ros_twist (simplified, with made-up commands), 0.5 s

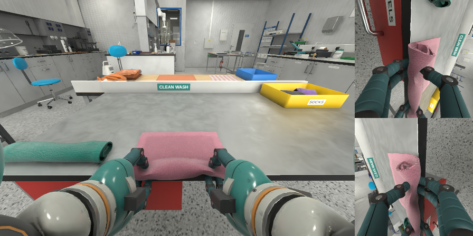R 374 -80 823, 77 10 -63, -63 0 -78, 10, tips 0 -15 145, 12 12 146, -12 11 146. L 373 74 822, 76 -10 -65, 65 0 76, 11, tips 0 16 145, 12 -12 145, -12 -11 146. Base. Head 0 30. Camera 199 0 1064, 87 0 -50, 0 -100 0

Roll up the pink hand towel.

right_twist: {linear: {x: 0.008, y: -0.001, z: 0.022}, angular: {x: 0.00, y: 0.33, z: 0.00}}
right_gripper: {position: 0.000}
right_thumb: {thumb_x: 0.000, thumb_y: 0.000, thumb_z: 0.000}
right_index: {index_x: 0.000, index_y: 0.000, index_z: 0.000}
right_middle: {middle_x: 0.000, middle_y: 0.000, middle_z: 0.000}
left_twist: {linear: {x: 0.007, y: 0.000, z: 0.020}, angular: {x: 0.00, y: 0.32, z: 0.00}}
left_gripper: {position: 0.000}
left_thumb: {thumb_x: 0.000, thumb_y: 0.000, thumb_z: 0.000}
left_index: {index_x: 0.000, index_y: 0.000, index_z: 0.000}
left_middle: {middle_x: 0.000, middle_y: 0.002, middle_z: -0.001}
cmd_vel: {linear: {x: 0.000, y: 0.000}, angular: {z: 0.000}}
head: {pan: 0.00, tilt: 0.00}
